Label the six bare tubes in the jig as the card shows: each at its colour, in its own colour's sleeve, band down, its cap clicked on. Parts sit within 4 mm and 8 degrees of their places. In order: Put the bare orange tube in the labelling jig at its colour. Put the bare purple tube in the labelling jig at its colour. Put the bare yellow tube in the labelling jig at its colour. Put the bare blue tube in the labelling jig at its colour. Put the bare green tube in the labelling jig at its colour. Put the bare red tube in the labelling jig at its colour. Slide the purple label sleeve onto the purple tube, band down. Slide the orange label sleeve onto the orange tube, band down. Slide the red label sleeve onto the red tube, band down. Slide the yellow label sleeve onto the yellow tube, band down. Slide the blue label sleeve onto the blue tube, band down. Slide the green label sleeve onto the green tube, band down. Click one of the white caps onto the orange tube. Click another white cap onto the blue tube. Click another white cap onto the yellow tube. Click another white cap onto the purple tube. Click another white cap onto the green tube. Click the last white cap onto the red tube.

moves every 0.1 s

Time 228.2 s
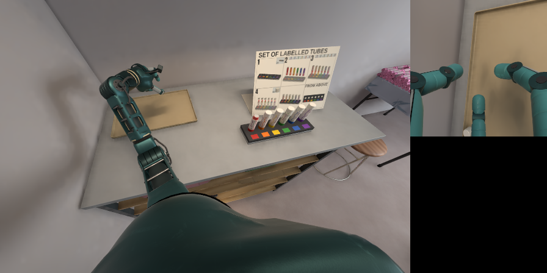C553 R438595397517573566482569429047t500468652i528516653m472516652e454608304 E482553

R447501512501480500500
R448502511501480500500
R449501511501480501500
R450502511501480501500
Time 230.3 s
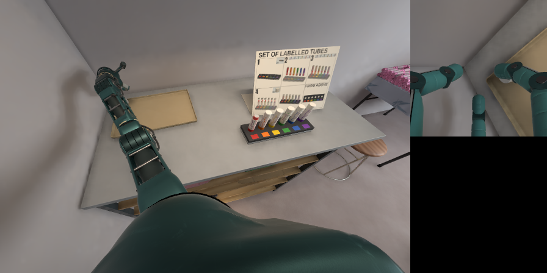C553 R384604409468571562533570437047t500468652i528516653m472516652e446589310 E482553

R500505500e500506500
R500513500e500514500
R500521500e500521500
R500524501e500523500
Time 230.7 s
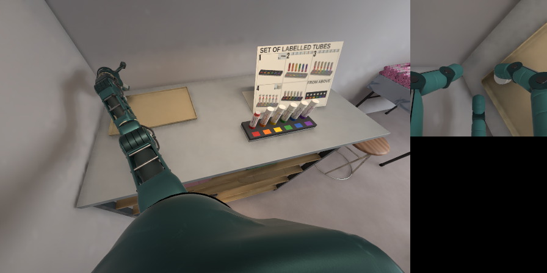C553 R384604409468571562533570437047t500468652i528516653m472516652e446588310 E482553

R500523500e500523500
R500516500e500518500
R500507500
hold
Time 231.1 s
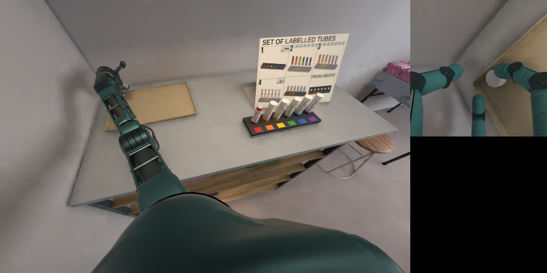C554 R384603409468571562533570437047t500468652i528516653m472516652e446589310 E482554

hold
hold
hold
R500507501
R499513503
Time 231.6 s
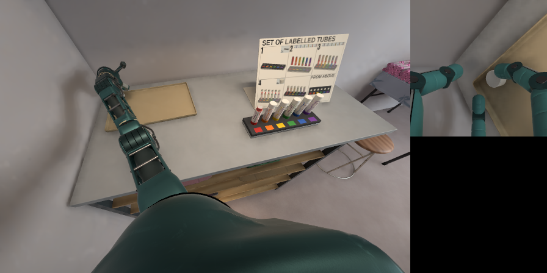C553 R384604409467571562533570437047t500468652i528516653m472516652e446589310 E482553

R499518504
R499517503
R500514501
R500509501
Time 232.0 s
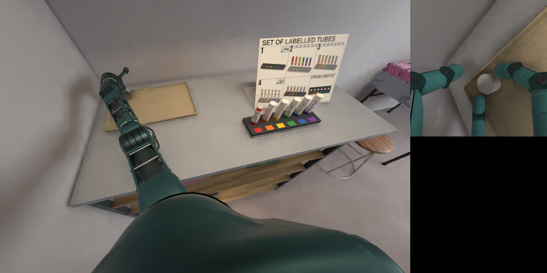C553 R384611411468571562533570437047t500468652i528516653m472516652e447589310 E482553

R500504500501500500500
hold
hold
hold
Ri491495500m508495500
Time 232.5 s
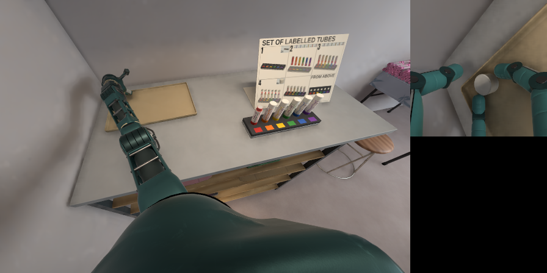C553 R384612411468571563533571437047t500468652i528516653m472516652e447589310 E482553

Ri493496501m506496502
Ri493496501m506496502
Ri491495499m508495500
Rm508495499
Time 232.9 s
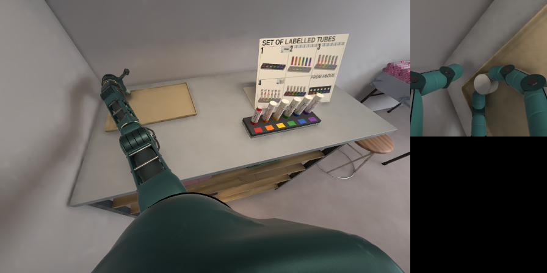C553 R384612411468571563533571437036t500468652i520511654m479512654e447589310 E482553

Ri489494497m511493497
Ri489494497
Ri489494496m511494496
hold
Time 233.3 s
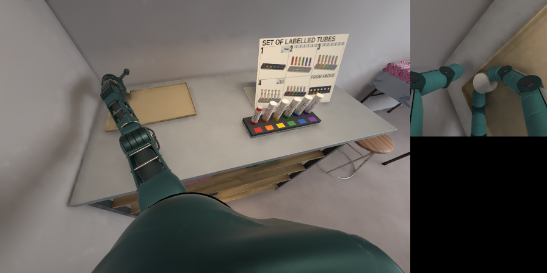C553 R384612411468571563533571437034t500468652i518511655m480511655e447589310 E482553

hold
R503492499500502500500
R507485498500504500500
R514483495500508500500
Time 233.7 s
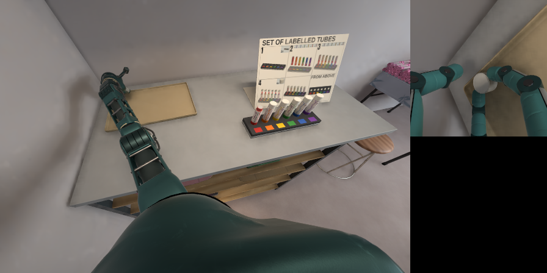C554 R385609410469571564531571437034t500468652i518511655m480511655e447590309 E482553

R522487492500513500500
R526491490500517500500
R527493491500519500500
R526493491500520500500
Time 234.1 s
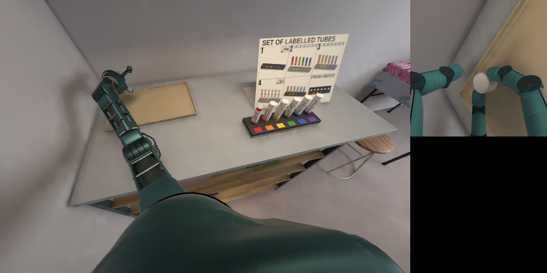C553 R395605407483570569517571431034t500468652i518511655m480511655e446597305 E482553

R526492491500520500500
R527492490500520499500
R528492490499520499500
R528492490499520499500
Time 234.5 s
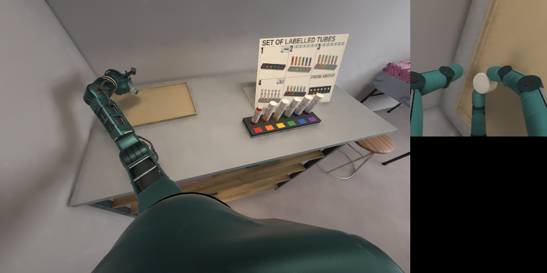C553 R407602403503571571497571429034t500468652i518511655m480511655e444599303 E482553

R529492491500520499500
R529492491500520499500
R530492491500520500500
R530491490500520500500
